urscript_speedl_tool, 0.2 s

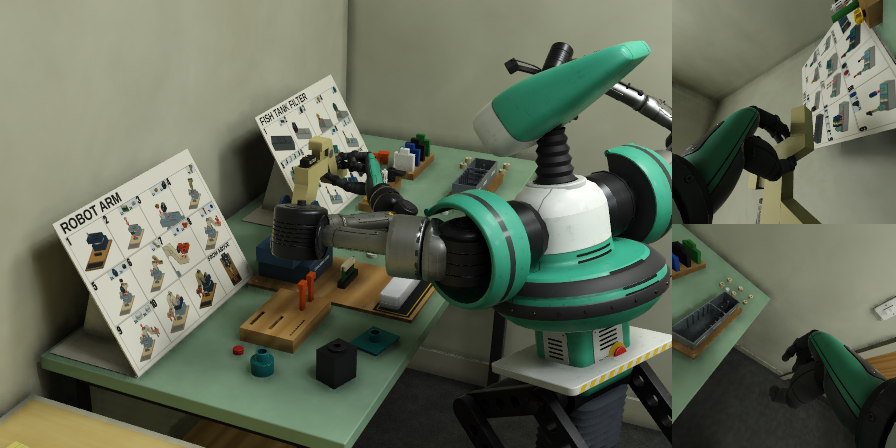R 506 677 2024, 0 100 0, 40 0 92, 29, tips 15 17 124, 15 77 125, 6 44 74, -10 40 66, -21 39 60. L 9 721 1886, -91 -5 41, -39 41 -82, 26, tips 15 -26 124, 24 -66 125, 6 -67 125, -10 -42 56, -22 -41 51. Base. Camera 910, 1 41 91, 100 -2 0

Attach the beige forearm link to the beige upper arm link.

speedl(in_tool([0.000, 0.000, 0.000, 0.00, 0.00, 0.00]), a=5) # right
rq_move(177) # right
set_thumb([0.000, 0.000, 0.000]) # right
set_index([0.000, 0.000, 0.000]) # right
set_middle([0.000, 0.000, 0.000]) # right
set_ring([0.000, 0.000, 0.000]) # right
set_little([0.000, 0.000, 0.000]) # right
speedl(in_tool([0.022, 0.008, 0.000, 0.00, 0.00, 0.00]), a=5) # left
rq_move(226) # left
set_thumb([0.000, 0.000, 0.000]) # left
set_index([0.000, 0.000, 0.000]) # left
set_middle([0.000, 0.000, 0.000]) # left
set_ring([0.000, 0.000, 0.000]) # left
set_little([0.000, 0.000, 0.000]) # left
set_base([0.000, 0.000, 0.00])
